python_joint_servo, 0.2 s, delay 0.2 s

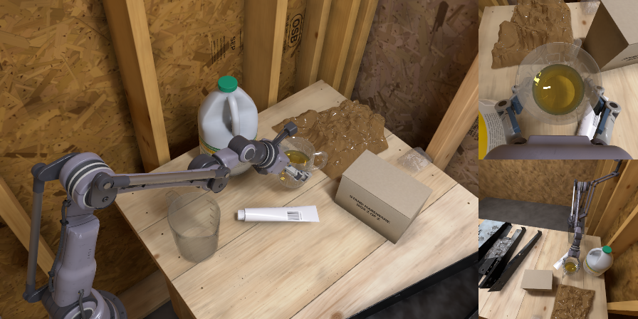R joints 40 24 128 -11 44 -165, 458 -424 88, 47 -56 -68, -77 -64 -1, 91. Camera -277 -360 983, 63 7 -77, 13 -99 1
arm.servo_j([0.697, 0.412, 2.226, -0.188, 0.769, -2.874])
arm.gripper.move(0.091)

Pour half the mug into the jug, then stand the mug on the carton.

arm.servo_j([0.690, 0.276, 2.113, -0.360, 0.805, -2.555])
arm.gripper.move(0.081)
